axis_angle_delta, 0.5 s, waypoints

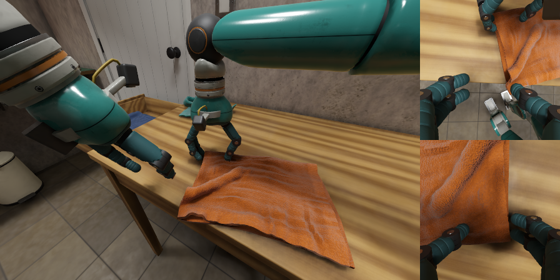R 470 -9 829, -7 -5 -100, 23 97 -7, 55, tips 0 -36 145, 12 35 146, -12 35 147. L 364 97 894, 27 -28 -92, -47 -87 13, 54, tips 0 36 145, 12 -35 146, -12 -35 146. Base. Head 0 34. Camera 197 0 1060, 82 0 -57, 0 -100 0

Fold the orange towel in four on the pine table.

right position: -0.1 0.0 -0.9; rotation: 0.97 -0.20 -0.12 0.1; gripper: 5.5; thumb: 0.0 0.0 0.0; index: 0.0 0.0 0.0; middle: 0.0 0.1 0.0
left position: 0.0 0.0 0.0; gripper: 5.5; index: 0.0 0.0 0.0; middle: 0.0 0.0 0.0
base: 0.0 0.0 0.0
